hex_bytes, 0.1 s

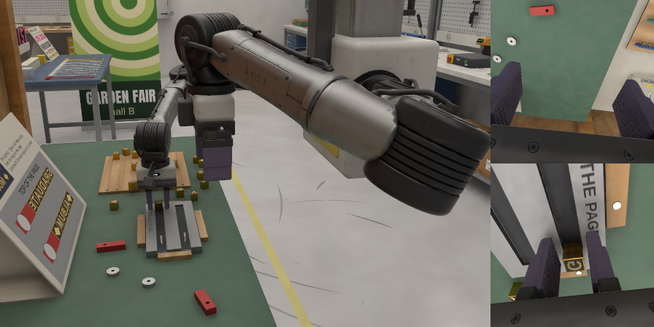R -221 514 1138, 1 100 0, -98 1 -19, 30. L -49 241 689, 0 100 0, 19 0 -98, 94. Base. Camera 551, 0 34 94, 100 0 0

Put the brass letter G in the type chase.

800800800800800800A46800800800800800800000800800800
